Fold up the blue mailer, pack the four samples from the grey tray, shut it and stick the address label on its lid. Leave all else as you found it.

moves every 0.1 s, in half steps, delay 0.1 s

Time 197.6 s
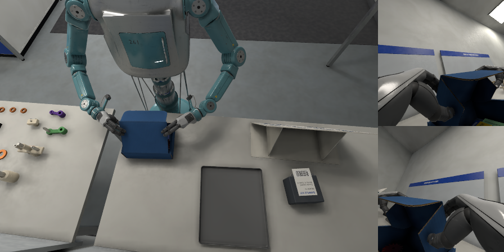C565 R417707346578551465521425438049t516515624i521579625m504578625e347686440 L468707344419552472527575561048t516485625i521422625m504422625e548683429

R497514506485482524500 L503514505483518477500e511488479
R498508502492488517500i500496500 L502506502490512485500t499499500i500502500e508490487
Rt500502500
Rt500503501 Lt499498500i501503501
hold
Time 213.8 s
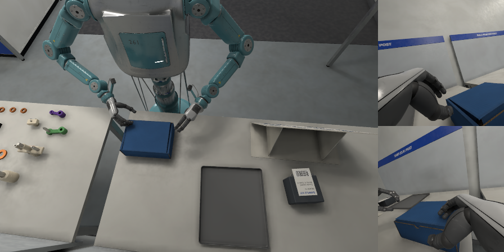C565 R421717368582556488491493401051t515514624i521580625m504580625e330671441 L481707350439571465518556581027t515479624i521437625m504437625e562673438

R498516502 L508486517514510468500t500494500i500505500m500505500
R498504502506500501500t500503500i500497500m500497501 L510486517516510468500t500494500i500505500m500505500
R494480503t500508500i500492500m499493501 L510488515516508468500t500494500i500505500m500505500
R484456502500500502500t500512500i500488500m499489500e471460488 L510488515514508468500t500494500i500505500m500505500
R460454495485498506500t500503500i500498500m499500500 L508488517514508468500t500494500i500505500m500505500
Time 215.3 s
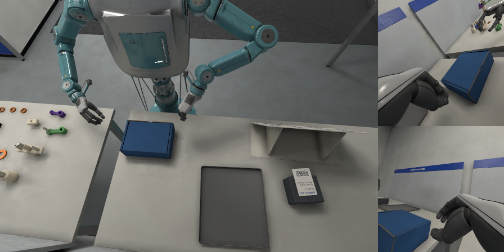C565 R384706361569561462508442419024t515528624i521567625m504568625e333672464 L487702359484598493550514586000t515459624i521450625m504451624e572647415

R429490486464494513500
R429488486464494513500
R429490486464494515500 Li499503499
R427490486464494515500
R427492486464494515500
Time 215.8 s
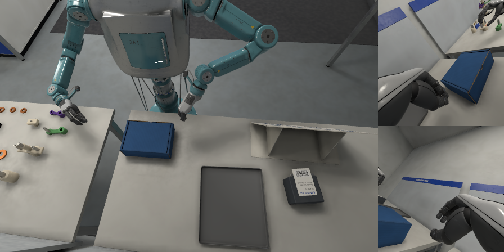C565 R363703357564554445522419446027t515526624i521568625m504567625e341681460 L487702359484598493550514586000t515459624i521449625m504451625e572647415

R429492486464494515500
R433492485466496514500
R459494490479498507500
R484498496
R498500500500500502500
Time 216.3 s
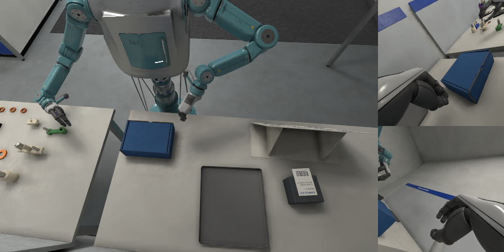C565 R349701354561545435531411467027t515526624i521568625m504567625e340682450 L487702359484598493550514586000t515459624i521449625m504451625e572647415

hold
B500501501
B502507507
B505518518
B509530531
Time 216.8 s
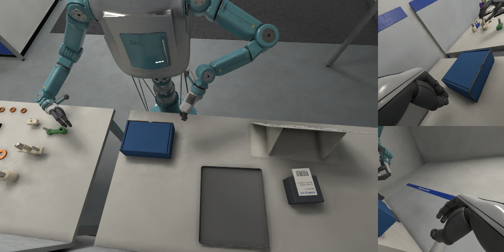C565 R352702352562545436532411468027t515526624i521568625m504567625e341682449 L490702360484598493549514586000t515459624i521449625m504451625e574647416

B512542543
B514551552
B515557558
B516560561
B516560561
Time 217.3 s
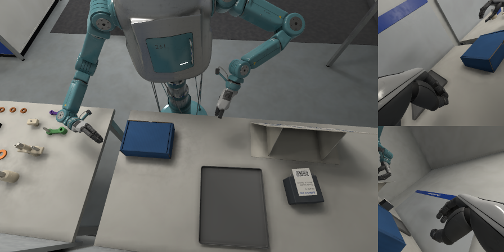C565 R406701327574545450538411475027t515526624i521568625m504567625e375682419 L539702363486598490530514594000t515459624i521449625m504451625e610647436

B515558559
B513552553
B511543545
B509532534
B506520521
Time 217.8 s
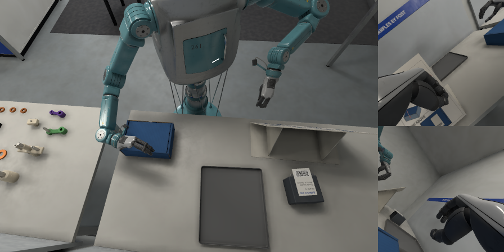C565 R457701316582546465542411482027t515526624i521568625m504567625e410682400 L581702375487598487512514598000t515459624i521450625m504451625e637647461

B503509509
B505506507
B512512516
B522522528
B530532538
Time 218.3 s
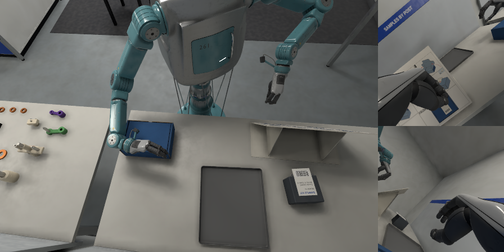C565 R469702312583545469542411484027t515526624i521568625m504567625e417682396 L590702378489598487507514599000t515459624i521449625m504451625e641647464

B536540546
Li500502499 B540545552
B542547556
B542547556
B540545553
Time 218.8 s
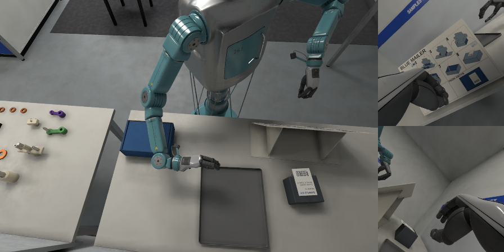C565 R532702297588546487545411493027t515526624i521568625m504567625e465682368 L637702387491598485486514598000t515459624i521449625m504451625e669647483

Li500503499 B536541548
B531535542
B524527533
Li499503499 B516517522
B507507510
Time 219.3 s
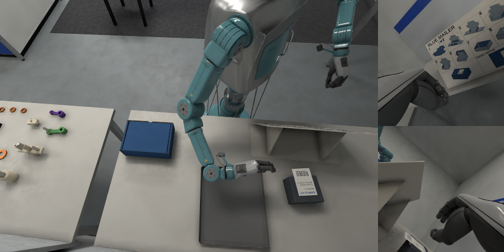C565 R576701296589546499546411500027t515526624i521568625m504567625e499682355 L667703399493598483473514595000t515459624i522449625m504451625e685647499

hold
hold
hold
hold
hold
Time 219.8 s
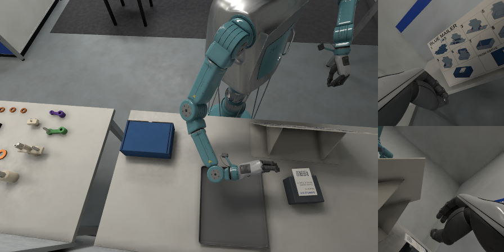C565 R576701296589546500546411500027t515526624i521568625m504567625e499682355 L667702399494598484472514595000t515459624i521449625m504451625e685647500

hold
R528534504500498500500
R558570506
R574586508500498500500
R570582507500496500500
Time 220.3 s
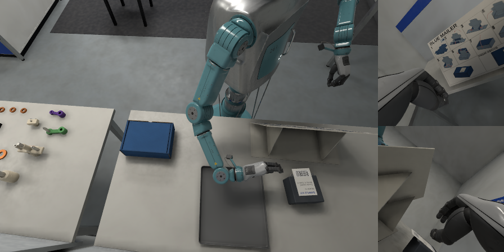C565 R584711296589545500545411500027t515526624i521568625m504567625e506684354 L667702399494598484472514595000t515459624i521449625m504451625e685647500

R560562506
R550538503
R528518502
R510506501
hold
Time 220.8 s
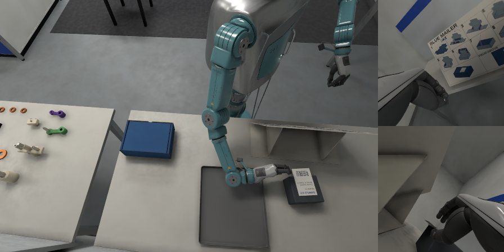C565 R596722298589545502545411501027t515526624i521568625m504567625e522686349 L667702399494598484472514595000t515459624i521449625m504451625e685647500

hold
hold
hold
R498500498
R496500497
Lt501497499
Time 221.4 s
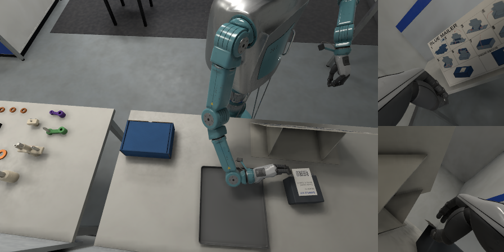C565 R596722297589545502545411501027t515526624i521568625m504567625e522686349 L667702399494598484472514595000t515459624i521449625m504451625e685647500

hold
hold
R536502505
R570504507t500504500i500498500m500499500
R574504506t500501500i500499500m500498500 Li500502499
R552502503t500504500i500497500m500496500
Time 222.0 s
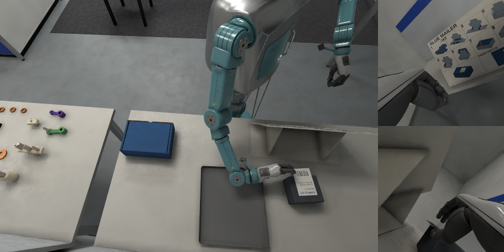C565 R605723298589545502545411501025t515527624i521567625m504567625e529687348 L667702399494598484472514595000t515459624i521449625m504451625e685647500

R526500500i500496500
Rt500506499m500499500
Rt500500501i500500501m500499500
Rt500501500i500499500
Rt501506498i500495498m500497499
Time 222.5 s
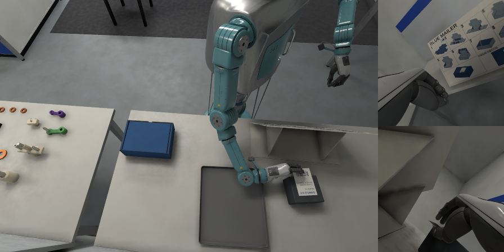C565 R610723298589545502545411501018t515530624i521564626m504564625e531687348 L667702399494598484472514595000t515459624i521449625m504451625e685647500

Rt500503500i500495500m500496500
Rt500503500m500496500 Li500503499
Rt499500501i500499501m500497501
Rt500502500i500495500m500496500
Rt500503500i500495500m500495500
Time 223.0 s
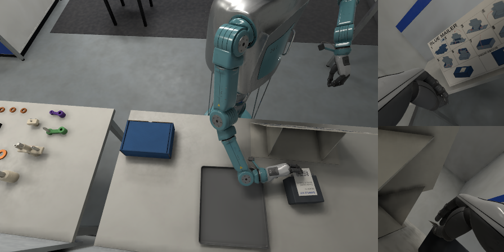C565 R610723298589545502545411501009t515535624i521559625m504558625e531687348 L667702399494598484472514595000t515459624i521449625m504451625e685647500

Ri500495500m500495500
Rt500503501i500494500m500495500
Rt500503501m500495500
Rt500504501
Rt500503499i500497499m500499499
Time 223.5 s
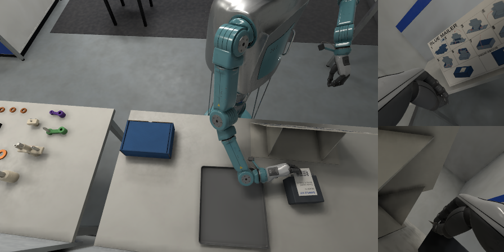C565 R609723298589545502545411501000t516538625i521552626m504553626e531687348 L667702399494598484472514595000t515459624i522449625m504451625e685647500

Rt500510496i499492497m500497498
Rt501517493i498488495m500494497
R500498500t502519492i498486494m500493496
R499474496
R499448490i500485494m501492496
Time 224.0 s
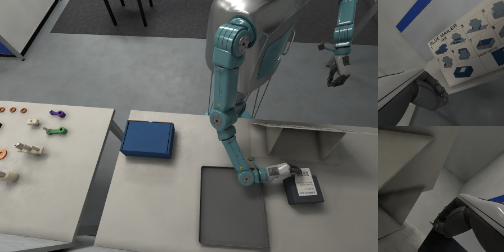C565 R610722299589545502545411501000t515541624i520551626m504552625e531687348 L667702399494598484472514595000t515459624i522449625m504451625e685647500

R498432488m501493497
R499436490e471500506
R501440494t501518493i495489495
R499438496
R480426501
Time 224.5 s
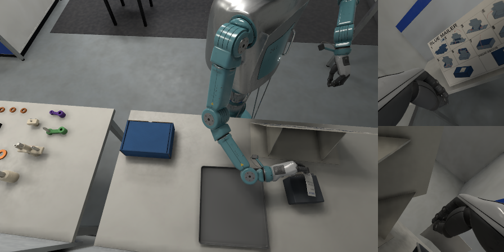C565 R610704296589546502546411501000t515540624i524548625m504552625e521686349 L667702399494598484472514595000t515459624i522449625m504451625e685647500

R465420507
R472446510
R489478505
hold
hold
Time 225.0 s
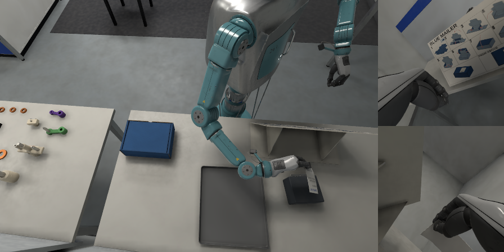C565 R605693297589546502546411501000t515540624i523549625m504552625e511684350 L667702399494598484472514595000t515459624i522449625m504451625e685647500

Rt504518493i496488495m501492496 B499499499
B494494492
B484486478
B473478463
B464470450
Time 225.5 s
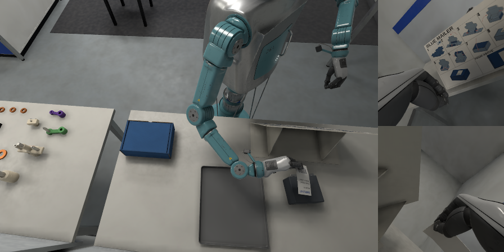C565 R588693296589546497546411498000t514540624i519550625m505551625e498684354 L657703394492598484478514597000t515459624i522449625m504451625e680647493

B458465442
B455463438
B455463438
B458465442
B464470450
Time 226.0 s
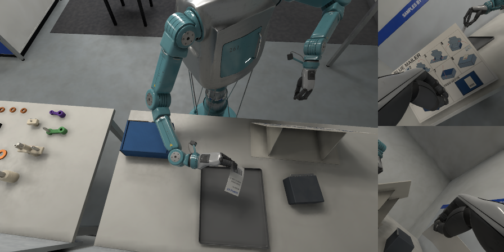C565 R531693299587545478544411489000t514540624i519550625m505551625e460684372 L618702381490598486498514599000t515459624i522449625m504451625e664647475

B473478463
B484487478
B494494490
B498491488
B495479475
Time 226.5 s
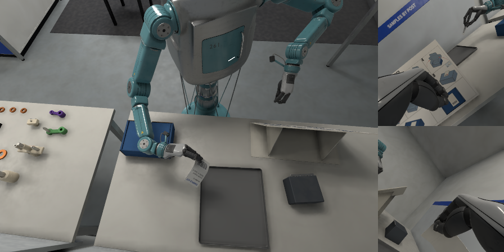C565 R502693305583545469543411484000t514540624i519550625m505551625e434684388 L597702377488598487509514599000t515459624i522449625m504451625e650647463

B489465458
B484454444
B481446435
B480443432
B480444432
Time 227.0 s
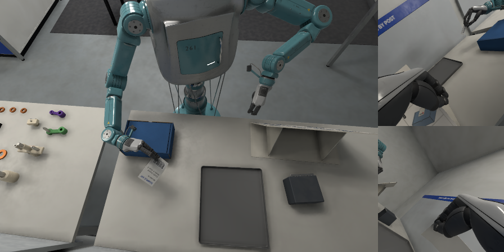C565 R446693310575545452538411476000t514540624i519550625m505551625e398684406 L554702361486598490529514595000t515459624i522449625m504451625e625647435

B481448437
B484456446
B489466459
B494479474
hold
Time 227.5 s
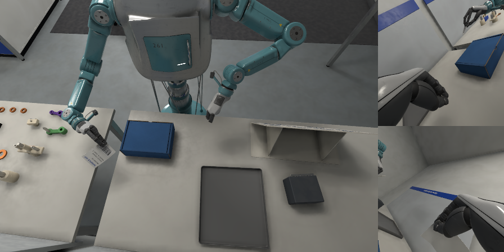C565 R399693326566545439533411469000t514540624i519550625m505551625e369684428 L514702356485599492546514588000t515459624i522449625m504451625e598647415

hold
hold
hold
hold
hold
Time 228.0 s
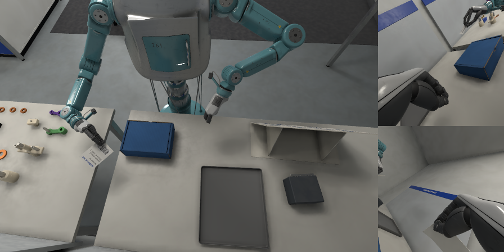C565 R399693325565545439533411469000t514540624i519550625m505551625e370684428 L515702356484598492546514588000t515459624i522449625m504451625e598647415

hold
hold
hold
R527506522500486500500i501489495m500494497 L469504492498508500500
R557512544500470500500t505516494m500495497 L442506482498518500500
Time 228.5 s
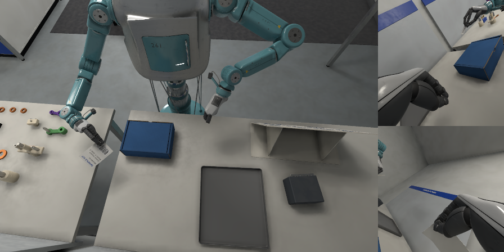C565 R400693326566545440534411470000t514540624i519550625m505551625e369684428 L515702356484598492547514587000t515459624i522449625m504451625e598647415

R567516554500462500500t504515494i501490496 L427508476498522500500
R567514554500462500500t504514495i500491496 L427508476498522502500
R569512554500464500500i500492497m500495497 L426508480496522501500
R569512554500462500500t503513495 L428506480496520501500
R570514552500462500500 L426506478496520501500
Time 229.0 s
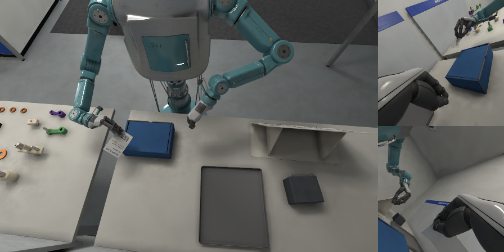C565 R420697343583545467542411484000t516540624i522551626m504551625e370685428 L494705349482598493564517575000t515459624i522449625m504451625e585656400

R570514552500462500500t503512496m500496498 L427508476498522500500
R570514552500462500500e520510485 L428508478498522500500e446502448
R566516549502466500500i499492497 L428508478496522501500e446500452
R548532533502478500500 L428506478496520501500e443500456
R524546513 L426506478496520501500
